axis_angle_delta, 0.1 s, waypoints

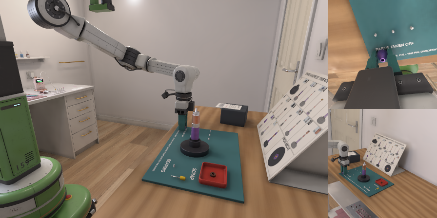R 795 171 22, 0 0 -100, 0 -100 0, 25. Base. Camera 965 -584 340, -31 90 -29, 95 32 0

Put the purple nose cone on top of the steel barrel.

position: 0.0 -0.1 3.2; rotation: 0.49 -0.87 -0.01 0.1; gripper: 0.0
base: 0.0 0.0 0.0
